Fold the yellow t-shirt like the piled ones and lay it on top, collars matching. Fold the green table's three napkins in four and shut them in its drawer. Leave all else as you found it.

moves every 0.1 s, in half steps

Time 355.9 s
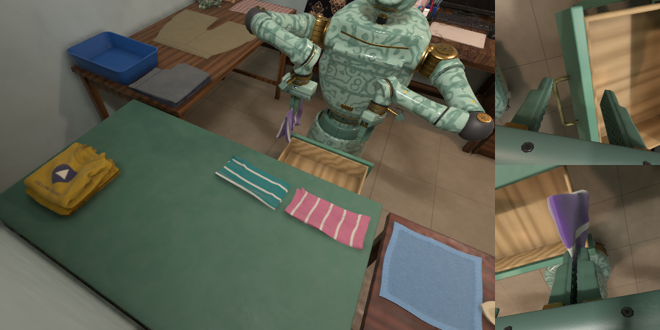C550 R545649446500600500416500554003e510597509 L620681442484595473424471442054e685630412

R533504484496498500500 L531466458494520494500
R547508478496496500500 L532468455494520494500
R554512475496496500500 L532468455494522494504
R558516473493496499500 L534468454494522494500
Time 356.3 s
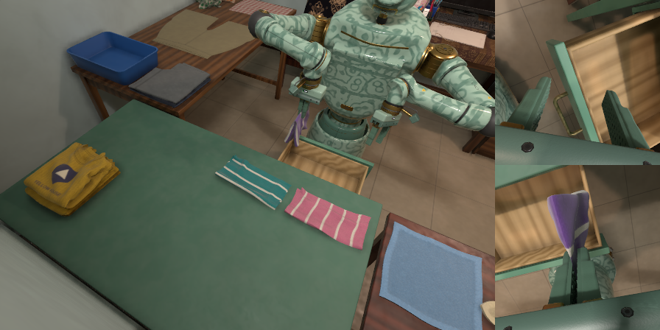C550 R554651442500600497415501552003e514598503 L627674433484595472415472455058e699627413

R562518471491496500500 L533470452494520494500
R565522469491496500500 L532472450494520494500
R567524468493496499500 L532474450494522494505
R567530468493496499500 L533476452493522492500
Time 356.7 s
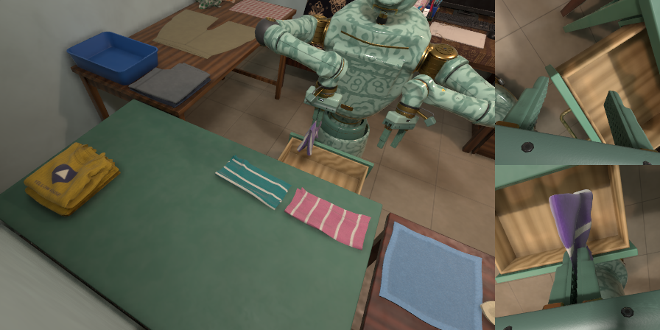C550 R567656435500600492413504549003e520601494 L634669423483594471408474470063e712625417

R567532468492496498500 L531478453493522492504
R568536470493498495500 L530480451493524492500
R568540470493500492500 L532482450493524492504
R565548469493500492500 L532482450493524492500
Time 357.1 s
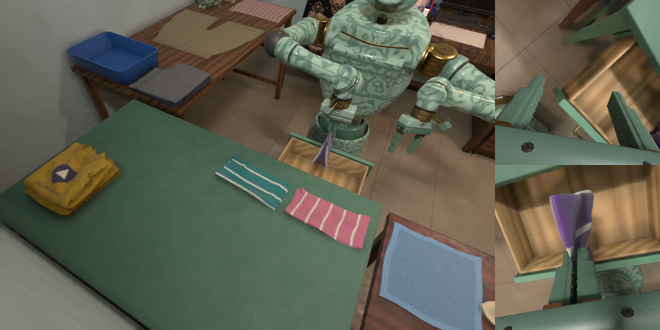C550 R581664428502599487413508548003e528607485 L640664412483594469403479488071e721624422

R562552471493500492500 L532482450493524492505
R558556473495500491500 L531482449493524492500
R555556475495500491500 L531484449492524493504
R547554478495500491500 L532486446492524493500
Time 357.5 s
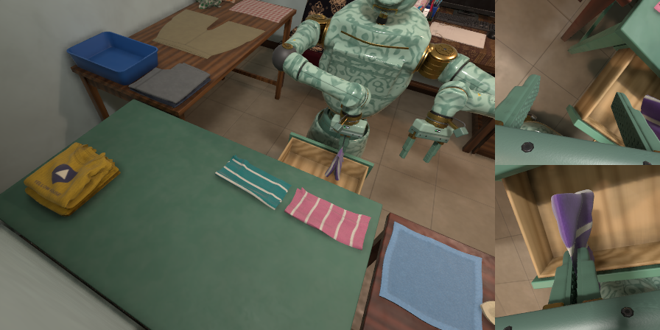C550 R593676422508598484413515548003e536617479 L647661401483593468402484506080e727623426

R541550480493500492500 L529488450494522494500
R538548482492500490500 L519492469495514496500
R533548484494500489500 L506496490497506499500
R527542487495500491500 L500498500
